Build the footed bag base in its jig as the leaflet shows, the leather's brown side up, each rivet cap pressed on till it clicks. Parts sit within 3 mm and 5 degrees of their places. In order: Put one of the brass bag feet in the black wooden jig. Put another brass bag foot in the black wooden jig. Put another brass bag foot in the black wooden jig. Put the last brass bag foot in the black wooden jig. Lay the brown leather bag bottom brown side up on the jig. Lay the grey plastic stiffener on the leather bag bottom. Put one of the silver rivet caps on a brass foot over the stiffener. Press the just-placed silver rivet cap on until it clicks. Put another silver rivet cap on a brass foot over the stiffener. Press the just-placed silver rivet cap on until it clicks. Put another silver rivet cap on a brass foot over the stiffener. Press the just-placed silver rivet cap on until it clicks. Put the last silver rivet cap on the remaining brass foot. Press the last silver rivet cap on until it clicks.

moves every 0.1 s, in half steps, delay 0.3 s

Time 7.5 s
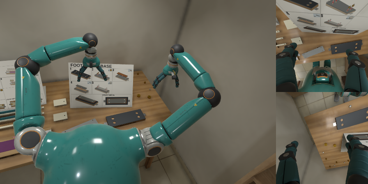C542 R565660448500600500401500484126t500425646i512574647m488574647e595618382 L455659444500600500599500517126t500575645i512426647m488426647e395621405

hold
R500494500e497490497 L500494500
R500480498e490468490 L500480498e501498504
R500464498502500500500e483442482 L500464498502500500500e503490507
R500450498e480428479 L500450498e505476503
R501438496502500500500e474418480 L501438496502500500500e509464498
R500442498e473422482 L501442496e510460494
R500454498e479430485 L500452498e506460491
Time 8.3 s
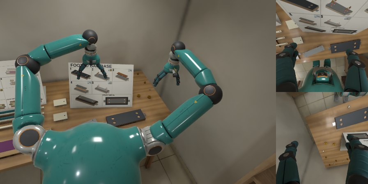C542 R566653448500600500401500484126t500425646i512574647m488574647e592607379 L455651444500600501599500517126t500575645i512426647m488426647e396618405

R500452498502500500500e477428485 L500452500502500500500e509456488
R500454500e477430485 L500456500e507456485
R500456498e474432488 L500456500e510458484
R500460500e469434491 L500460500e512460484
R502466502500500498500e466438495 L500468502498500500500e514464483
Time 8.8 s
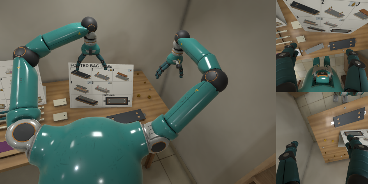C542 R566639447499600502401499484126t500425646i512574647m488574647e585587375 L455637443500600502599500517126t500575645i512426647m488426647e399606403

R501480504498500498500e475452503 L499482504e514472483
R498496508496500499500e483472511 L501498506496500499500e513486488
R499510506 L501510506e507502497
L499514506
hold
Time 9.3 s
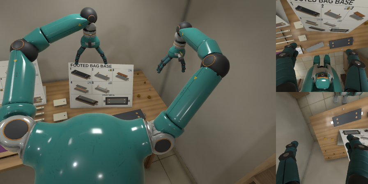C542 R566631448500600501401500484126t500425646i512574647m488574647e579575374 L455629443500600501599500517126t500575645i512426647m488426647e401598399

hold
hold
E497508
E491527
E486543
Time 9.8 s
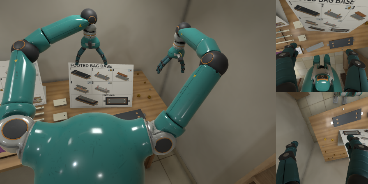C542 R565633448500600499401500484126t500425646i512574647m488574647e578574375 L455631444500600500599500517126t500575645i512426647m488426647e402599399

E485544
hold
hold
L500498500
hold
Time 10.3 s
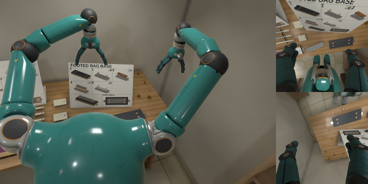C542 R565633448500600500401500484126t500425646i512574647m488574647e578574375 L455631444500600500599500517126t500575645i512426647m488426647e402599399

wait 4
R502498498
R507496495
R511494492502502500500
R516492490502502502500
R520492487501502504500
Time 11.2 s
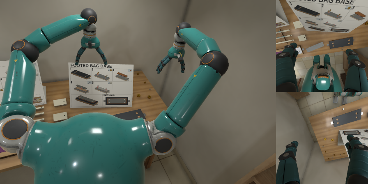C542 R566632448500600500401500484126t500425646i512574647m488574647e579574375 L455631444500600500599500517126t500575645i512426647m488426647e402599399

R525492484501502504500
R527492480504502503500
R528494476503504505500e527504470
R528494474503504507500
R528498474501502506500
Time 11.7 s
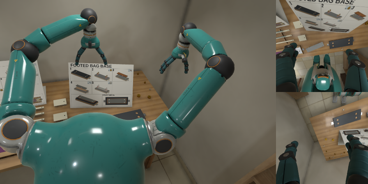C542 R570631445497600501401498486126t500425646i512574647m488574647e583574371 L455631444500600500599500517126t500575645i512426647m488426647e402599399

R528504474501500508500
R524510473500500510500
R518514472500498510500
R514518472500496510500
R506522475500494512500
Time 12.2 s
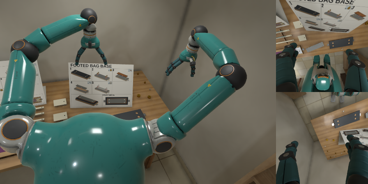C542 R578630438491599504401491487126t500425646i512574647m488574647e594579361 L455631444500600500599500517126t500575645i512426647m488426647e402599399

R499526480500490512500e539542486
R491530482498488512500e539548494
R480534485498486512500e536550502
R470534487498482512500e531550507
R461534492498480512500e526552516
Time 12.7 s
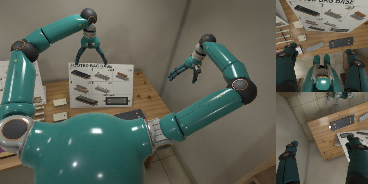C542 R580636432480598504404481481126t500425646i512574647m488574647e605590357 L455631444500600500599500517126t500575645i512426647m488426647e402599399

R454530495498478510500e521550523
R446526496499474508500e515546531
R440522497501472506500
R434522496501470504500e505540543
R430518495502468502500e498534550
